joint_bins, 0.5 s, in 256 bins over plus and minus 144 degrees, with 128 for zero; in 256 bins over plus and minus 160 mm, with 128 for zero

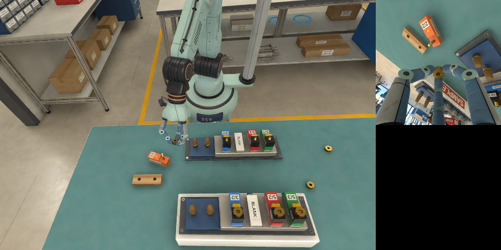R joints 19 -10 123 7 33 -126, 394 -133 136, 38 -12 -92, -18 96 -20, 19, tips 0 -17 146, 16 9 146, -15 9 147. Torso joints 157. Base. Camera 857 -22 758, -65 -8 -76, -3 100 -8

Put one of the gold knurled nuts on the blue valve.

116 128 124 123 141 117 8 128 128 128 128 128 128 128 128 128 128 128 128 128
